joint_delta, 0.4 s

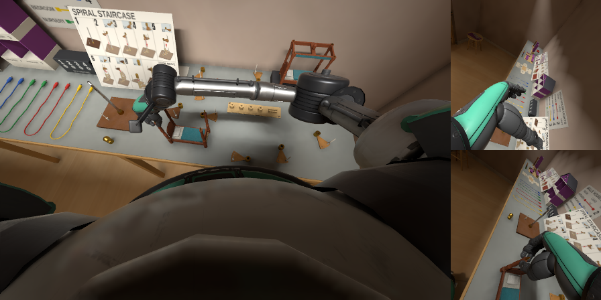R joints 57 9 -81 97 41 -62 28, 363 185 163, 0 1 -100, 52 85 1, 4, tips 16 40 123, 22 59 124, 4 58 123, -10 40 66, -21 39 60. L joints 19 123 22 115 84 -89 153, 410 406 685, 89 0 -46, 13 -95 27, 96, tips 15 12 123, 21 -106 124, 4 -106 125, -13 -107 122, -28 -104 102. Torso joints 419. Base. Head -8 68. Camera 59 -8 603, 37 -5 -93, -14 -99 0

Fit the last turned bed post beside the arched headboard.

R498501498498497503500496t500504499i500498499m500497499r500500500l501500500 B500500500
